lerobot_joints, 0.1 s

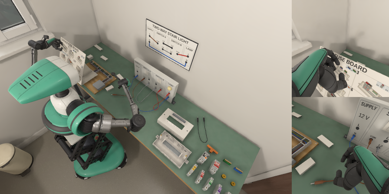R joints 64 38 -68 112 54 -65 67, 461 23 113, -19 39 -90, 97 21 -11, 14, tips 17 27 106, 17 67 108, 6 44 74, -10 40 66, -21 39 59. L joints -25 44 87 132 71 -91 52, 292 525 345, 57 -25 -78, -56 -81 -16, 13, tips 17 -27 106, 17 -67 107, 7 -43 74, -10 -40 66, -22 -39 60. Torso joints 290. Base. Camera -54 -719 1146, 45 39 -80, 68 -73 2
{"right_j1.pos": 64.3, "right_j2.pos": 38.2, "right_j3.pos": -68.4, "right_j4.pos": 112.4, "right_j5.pos": 54.0, "right_j6.pos": -65.0, "right_j7.pos": 67.3, "right_grip.pos": 14, "right_thumb_x.pos": 17.2, "right_thumb_y.pos": 27.0, "right_thumb_z.pos": 106.3, "right_index_x.pos": 17.5, "right_index_y.pos": 67.5, "right_index_z.pos": 107.5, "right_middle_x.pos": 6.4, "right_middle_y.pos": 43.9, "right_middle_z.pos": 73.9, "right_ring_x.pos": -9.6, "right_ring_y.pos": 40.0, "right_ring_z.pos": 65.8, "right_little_x.pos": -21.4, "right_little_y.pos": 38.6, "right_little_z.pos": 59.2, "left_j1.pos": -24.9, "left_j2.pos": 44.1, "left_j3.pos": 87.0, "left_j4.pos": 132.1, "left_j5.pos": 70.9, "left_j6.pos": -90.8, "left_j7.pos": 52.3, "left_grip.pos": 14, "left_thumb_x.pos": 16.9, "left_thumb_y.pos": -27.1, "left_thumb_z.pos": 106.3, "left_index_x.pos": 17.2, "left_index_y.pos": -67.5, "left_index_z.pos": 107.4, "left_middle_x.pos": 6.7, "left_middle_y.pos": -43.2, "left_middle_z.pos": 73.9, "left_ring_x.pos": -10.1, "left_ring_y.pos": -40.3, "left_ring_z.pos": 66.3, "left_little_x.pos": -21.5, "left_little_y.pos": -38.6, "left_little_z.pos": 59.8, "t1.pos": 289.8, "forward.pos": 0.0, "left.pos": 0.0, "turn_left.pos": 0.0}

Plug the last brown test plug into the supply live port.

{"right_j1.pos": 61.5, "right_j2.pos": 40.3, "right_j3.pos": -69.7, "right_j4.pos": 112.1, "right_j5.pos": 60.0, "right_j6.pos": -56.5, "right_j7.pos": 51.0, "right_grip.pos": 15, "right_thumb_x.pos": 16.8, "right_thumb_y.pos": 26.6, "right_thumb_z.pos": 106.6, "right_index_x.pos": 17.2, "right_index_y.pos": 67.6, "right_index_z.pos": 107.9, "right_middle_x.pos": 6.5, "right_middle_y.pos": 44.0, "right_middle_z.pos": 73.4, "right_ring_x.pos": -9.7, "right_ring_y.pos": 40.0, "right_ring_z.pos": 66.0, "right_little_x.pos": -21.2, "right_little_y.pos": 38.7, "right_little_z.pos": 59.2, "left_j1.pos": -24.9, "left_j2.pos": 44.1, "left_j3.pos": 87.0, "left_j4.pos": 132.1, "left_j5.pos": 70.9, "left_j6.pos": -90.8, "left_j7.pos": 52.3, "left_grip.pos": 14, "left_thumb_x.pos": 16.9, "left_thumb_y.pos": -26.9, "left_thumb_z.pos": 105.8, "left_index_x.pos": 17.4, "left_index_y.pos": -67.9, "left_index_z.pos": 107.1, "left_middle_x.pos": 6.7, "left_middle_y.pos": -43.2, "left_middle_z.pos": 74.0, "left_ring_x.pos": -10.2, "left_ring_y.pos": -40.3, "left_ring_z.pos": 65.6, "left_little_x.pos": -21.3, "left_little_y.pos": -38.6, "left_little_z.pos": 59.8, "t1.pos": 289.8, "forward.pos": 0.1, "left.pos": 0.0, "turn_left.pos": 0.0}
